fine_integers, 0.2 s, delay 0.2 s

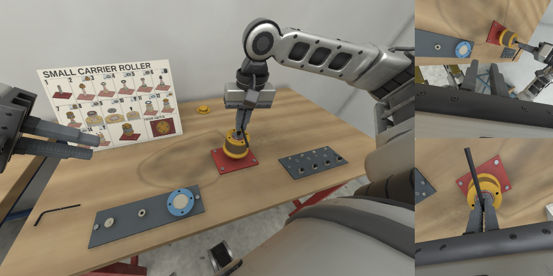R 349 -266 162, 0 0 -100, 43 90 0, 5. L 352 78 240, 0 -71 -71, 0 -71 71, 22. Base. Camera 112 -36 420, 64 -32 -70, -45 -89 0
34874,-26587,16213,6990,30627,10,527,35192,7832,23967,23565,-43,-8,2171,0,0,0

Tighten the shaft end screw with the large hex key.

34878,-26577,16364,7611,30502,-130,0,35245,7808,23953,23570,-36,1,2171,6,-3,2
